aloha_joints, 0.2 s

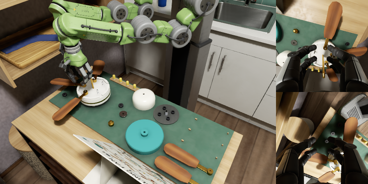R joints 4 3 87 22 121 148 -27, 554 -229 173, 0 1 -100, -81 59 0, 31, tips 19 -24 146, 18 23 147, -18 24 146, -18 -23 147. L joints -17 34 62 15 126 139 -96, 621 32 202, 2 1 -100, 50 -86 1, 28, tips 19 22 146, 18 -22 147, -18 -22 146, -18 22 146. Torso joints 727. Base. Camera 812 760 786, -41 -59 -69, -81 59 -3
[-0.303, 0.589, 1.077, 0.255, 2.194, 2.434, -1.680, 0.22, 0.019, 0.022, 0.146, 0.018, -0.022, 0.147, -0.018, -0.022, 0.146, -0.018, 0.022, 0.146, 0.068, 0.049, 1.527, 0.393, 2.103, 2.576, -0.478, 0.25, 0.019, -0.024, 0.146, 0.018, 0.023, 0.147, -0.018, 0.024, 0.146, -0.018, -0.023, 0.147, 0.727, 0.000, 0.000, 0.000]

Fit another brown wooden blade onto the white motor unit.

[-0.226, 0.487, 1.161, 0.307, 2.119, 2.527, -1.494, 0.22, 0.019, 0.022, 0.147, 0.018, -0.023, 0.146, -0.018, -0.022, 0.146, -0.018, 0.022, 0.146, 0.067, 0.048, 1.527, 0.393, 2.104, 2.575, -0.477, 0.25, 0.019, -0.024, 0.146, 0.018, 0.023, 0.147, -0.018, 0.024, 0.146, -0.018, -0.023, 0.146, 0.727, 0.000, 0.000, 0.000]
